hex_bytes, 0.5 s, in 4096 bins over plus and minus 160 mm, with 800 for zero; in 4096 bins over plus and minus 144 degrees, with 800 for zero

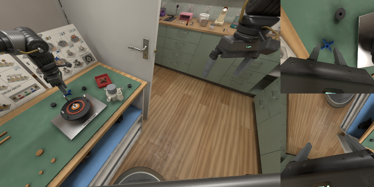R 296 236 313, 0 100 0, -100 0 -6, 110. L -448 449 439, 0 100 0, 48 0 -88, 44. Camera 1361, 0 74 67, 100 0 0

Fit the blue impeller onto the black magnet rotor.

8008008008008008000007F08028BA8008008009A9
